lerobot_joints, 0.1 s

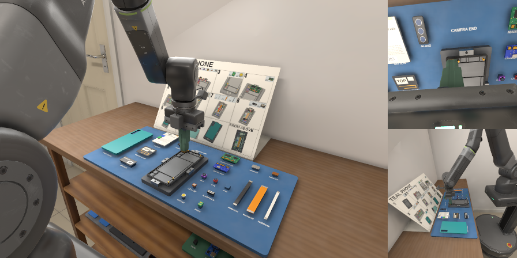R joints -17 50 91 0 39 22, 546 78 47, 0 0 -100, -10 -99 0, 0. Torso joints 488. Camera 44 -223 384, 80 43 -43, 48 -88 1
{"j1.pos": -16.6, "j2.pos": 50.3, "j3.pos": 90.6, "j4.pos": 0.1, "j5.pos": 39.0, "j6.pos": 22.4, "grip.pos": 0, "t1.pos": 487.5}

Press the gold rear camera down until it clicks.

{"j1.pos": -16.6, "j2.pos": 51.1, "j3.pos": 90.6, "j4.pos": 0.2, "j5.pos": 38.3, "j6.pos": 22.3, "grip.pos": 0, "t1.pos": 486.7}
